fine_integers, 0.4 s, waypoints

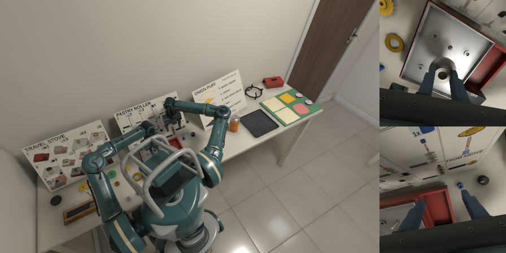R 452 -307 130, 1 0 -100, -26 -96 0, 72. L 382 -114 137, 1 0 -100, 0 -100 0, 28. Base. Camera -271 109 1101, 52 -39 -76, -65 -76 -5
45199,-30684,12979,-31102,4164,-94,7174,38155,-11437,13658,-31394,12,-124,2797,0,0,0

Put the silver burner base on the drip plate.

45238,-30641,12939,-31129,4098,-70,7174,38325,-11390,13073,-31397,14,-124,0,-4,-7,-1
